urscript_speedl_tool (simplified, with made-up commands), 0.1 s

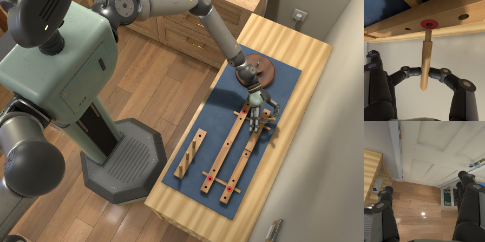R -270 962 -123, 58 67 -47, -33 -34 -88, 126, tips 0 -75 145, 23 74 147, 0 74 147, -23 74 147. L 365 1312 501, 44 42 -79, 87 0 49, 10, tips 0 16 128, 23 -90 140, 0 -12 130, -23 -86 142. Base. Camera 1417, -1 93 36, 100 1 0

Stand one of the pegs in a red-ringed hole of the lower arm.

right: speedl(in_tool([0.000, 0.000, 0.000, 0.00, 0.00, 0.00]), a=5)
right: rq_move(0)
right: set_thumb([0.000, 0.000, 0.000])
right: set_index([0.000, 0.000, 0.000])
right: set_middle([0.000, 0.000, 0.000])
right: set_ring([0.000, 0.000, 0.000])
left: speedl(in_tool([0.010, 0.000, 0.007, 0.00, 0.00, 0.00]), a=5)
left: rq_move(255)
left: set_thumb([0.000, 0.000, 0.000])
left: set_index([0.000, 0.000, 0.000])
left: set_middle([0.000, 0.000, 0.000])
left: set_ring([0.000, 0.000, 0.000])
set_base([0.000, 0.000, 0.00])
